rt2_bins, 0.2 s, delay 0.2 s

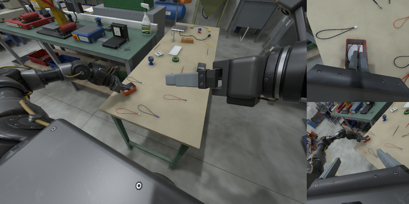R 334 53 400, 28 81 -52, 83 -47 -29, 110. L 526 433 33, 58 -37 -73, -54 -84 0, 6. Camera 118 35 557, 56 29 -77, 46 -89 0

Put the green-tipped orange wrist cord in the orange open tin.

0 128 128 128 128 128 128 0 128 128 128 128 128 128 218
